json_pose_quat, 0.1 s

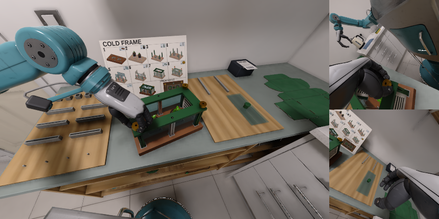R 433 -410 1113, 0 0 -100, 100 10 0, 33, tips 15 23 125, 24 71 125, 6 71 125. L 354 107 987, 4 -2 -100, 13 99 -2, 17, tips 15 -29 124, 24 -61 125, 6 -62 125. Base. Head 6 49. Camera 190 8 1255, 66 7 -75, 10 -100 0
{"right": {"position": [0.433, -0.410, 1.113], "rotation": [0.001, -0.673, -0.740, 0.000], "gripper": 0.033, "thumb": [0.015, 0.023, 0.125], "index": [0.024, 0.071, 0.125], "middle": [0.006, 0.071, 0.125]}, "left": {"position": [0.354, 0.107, 0.987], "rotation": [0.020, 0.066, 0.998, -0.009], "gripper": 0.017, "thumb": [0.015, -0.029, 0.124], "index": [0.024, -0.061, 0.125], "middle": [0.006, -0.062, 0.125]}, "base": [0.000, 0.000, 0.000], "head": [0.100, 0.851]}

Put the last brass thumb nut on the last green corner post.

{"right": {"middle": [0.007, 0.071, 0.125]}, "left": {"position": [0.354, 0.107, 0.981], "gripper": 0.002, "thumb": [0.014, -0.041, 0.121], "index": [0.023, -0.055, 0.123], "middle": [0.006, -0.055, 0.123]}, "head": [0.102, 0.848]}
